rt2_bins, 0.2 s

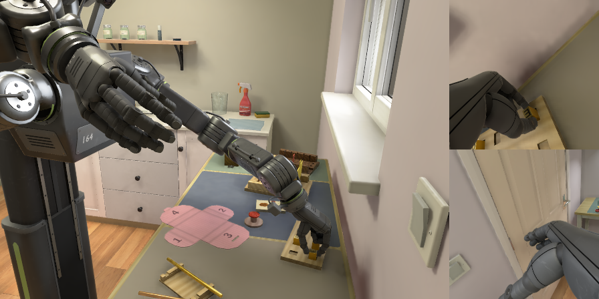R 482 -341 425, 73 37 -57, 47 -88 2, 81, tips 13 -10 103, 18 89 104, 3 90 105, -11 90 102, -24 88 86. L 641 34 30, 0 0 -100, -100 -5 0, 7, tips 13 -25 104, 13 -52 105, 5 -37 62, -8 -34 55, -18 -32 50. Base. Camera 653 -664 513, -30 89 -34, 95 32 1

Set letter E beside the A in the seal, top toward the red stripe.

0 128 128 128 128 128 128 0 128 128 128 128 128 128 128 128 128 128 128 128 128 128 128 128 128 133 128 128 128 255 128 126 128 128 129 128 128 128 127 128 128 127 128 127 127 128 128 128
